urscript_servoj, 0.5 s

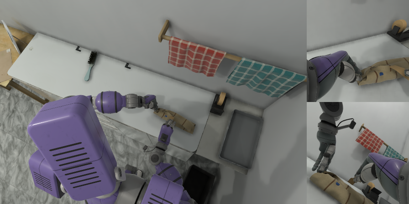R joints 14 29 -54 111 -84 -58 99, 418 -76 887, 83 -1 -56, 56 0 83, 0, tips 14 39 126, 17 51 125, 4 46 125, -13 47 122. L joints 72 39 -82 100 42 -49 79, 475 35 842, -19 -42 -89, -98 1 21, 0, tips 14 -39 125, 20 -50 126, 3 -48 125, -13 -47 121. Torso joints 484. Base. Camera 144 -190 1965, 30 21 -93, 39 -92 -8
servoj([0.2520, 0.5064, -0.9465, 1.9287, -1.4726, -1.0151, 1.7239]) # right
rq_move(255) # right
set_thumb([0.014, 0.039, 0.126]) # right
set_index([0.017, 0.051, 0.125]) # right
set_middle([0.004, 0.046, 0.125]) # right
set_ring([-0.013, 0.047, 0.122]) # right
servoj([1.2551, 0.6785, -1.4380, 1.7372, 0.7315, -0.8592, 1.3849]) # left
rq_move(255) # left
set_thumb([0.014, -0.039, 0.125]) # left
set_index([0.020, -0.050, 0.126]) # left
set_middle([0.003, -0.048, 0.125]) # left
set_ring([-0.013, -0.047, 0.121]) # left
set_torso([0.484])
set_base([0.000, 0.000, 0.0000])

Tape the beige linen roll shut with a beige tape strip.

servoj([0.2545, 0.5034, -0.9521, 1.9156, -1.4892, -1.0157, 1.7405]) # right
set_thumb([0.017, 0.066, 0.116]) # right
set_index([0.020, 0.036, 0.119]) # right
set_middle([0.005, 0.040, 0.122]) # right
set_thumb([0.017, -0.058, 0.119]) # left
set_index([0.020, -0.041, 0.122]) # left
set_middle([0.004, -0.044, 0.123]) # left
set_base([0.000, 0.000, -0.0001])
